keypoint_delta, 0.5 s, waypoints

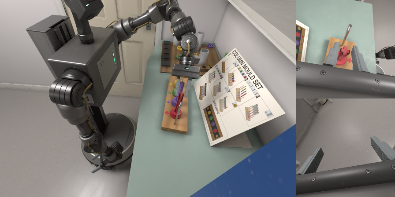R -374 1120 347, -81 37 -46, -32 39 87, 110. L 154 441 429, -14 70 -70, -98 0 19, 29. Base. Camera 1487, 2 74 67, 100 -2 0

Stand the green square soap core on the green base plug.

L531463554526498487528497502 B500500500
